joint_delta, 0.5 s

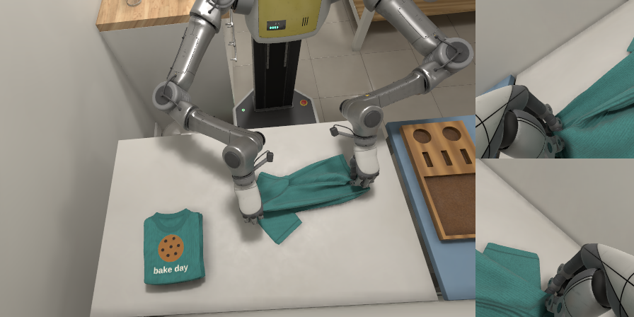R joints 53 43 -50 95 39 -73 51, 759 -198 53, 0 0 -100, 100 9 0, 0, tips 19 50 131, 25 61 135, 7 57 134, -11 54 132. L joints 60 48 -71 112 34 -80 87, 674 146 33, 0 -1 -100, -99 -13 0, 0, tips 19 -52 131, 26 -64 136, 6 -61 134, -11 -57 131. Torso joints 650. Base. Camera 1007 -203 938, -45 -3 -89, 9 99 -8

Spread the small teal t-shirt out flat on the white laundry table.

R524535514542545468495500t504534479i495475488m499490495r500501500 L556523533554577431503500t504468480i494527487m500512494r500501500 B500500500
